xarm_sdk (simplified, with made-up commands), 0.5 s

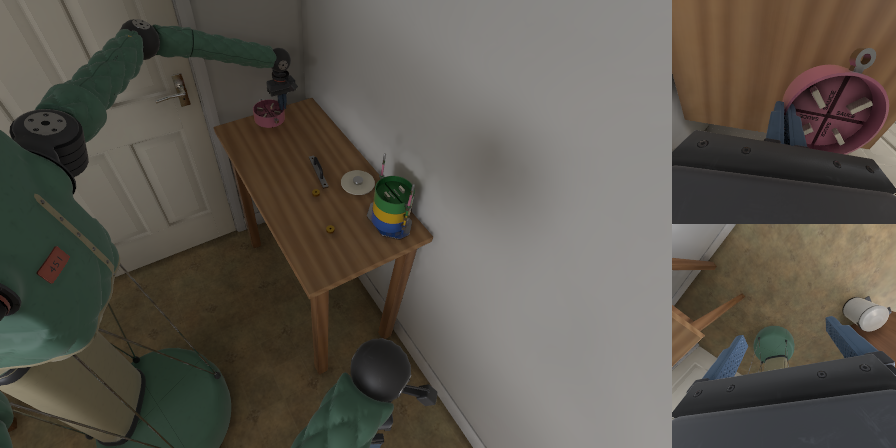R 761 -307 326, 0 0 -100, 0 -100 0, 110. L 555 986 93, -2 -1 -100, -90 -43 2, 3. Base. Camera 672 -508 1129, 5 63 -78, 100 -6 2
right.set_servo_cartesian([760.6, -306.8, 326.0, 179.9, 0.1, 0.0])
right.set_gripper_position(850)
left.set_servo_cartesian([554.9, 986.1, 93.0, 178.6, 0.3, -64.4])
left.set_gripper_position(25)
base.move(0.0, 0.0, 0.0)

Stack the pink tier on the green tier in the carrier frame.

right.set_servo_cartesian([760.3, -307.1, 325.9, 180.0, 0.1, 0.0])
left.set_servo_cartesian([563.2, 962.9, 230.3, 176.2, 0.4, -38.9])
left.set_gripper_position(2)
